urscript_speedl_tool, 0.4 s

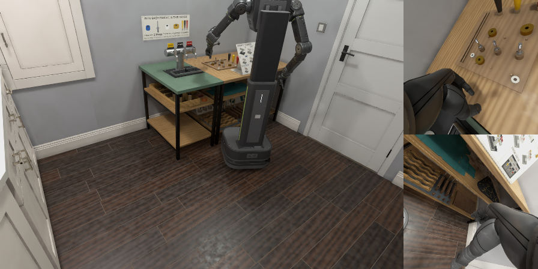R 788 794 2114, 19 98 -5, -23 10 97, 81, tips 13 -10 103, 18 89 104, 3 90 105, -10 90 102, -24 88 86. L 117 633 2400, 5 96 -27, 17 -28 -94, 11, tips 13 -23 104, 13 -55 105, 5 -37 63, -8 -34 55, -18 -33 50. Base. Camera 1515, 3 55 84, 100 -5 0

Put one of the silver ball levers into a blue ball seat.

speedl(in_tool([-0.001, 0.000, 0.001, 0.00, 0.00, 0.00]), a=5) # right
rq_move(0) # right
set_thumb([0.000, 0.000, 0.000]) # right
set_index([0.000, 0.000, 0.000]) # right
set_middle([0.000, 0.000, 0.000]) # right
set_ring([0.000, 0.000, 0.000]) # right
set_little([0.000, 0.000, 0.000]) # right
speedl(in_tool([0.216, -0.063, -0.008, 0.36, 0.01, -0.01]), a=5) # left
rq_move(222) # left
set_thumb([0.000, 0.000, 0.000]) # left
set_index([0.000, 0.000, 0.000]) # left
set_middle([0.000, 0.000, 0.000]) # left
set_ring([0.000, 0.000, 0.000]) # left
set_little([0.000, 0.000, 0.000]) # left
set_base([0.000, 0.000, 0.000])
